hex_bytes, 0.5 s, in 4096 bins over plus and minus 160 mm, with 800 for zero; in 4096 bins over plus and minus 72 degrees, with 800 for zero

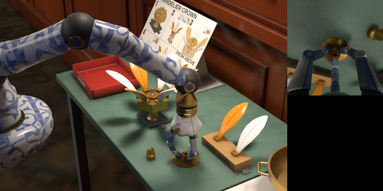R 96 876 1173, -1 100 0, -39 0 92, 22, tips 0 -19 146, 17 9 146, -16 9 146. Base. Camera 1694, -2 49 87, 100 4 0

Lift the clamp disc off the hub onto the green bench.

7FA7F47C2800800800D2C80074E8508E5879876714886880800800800
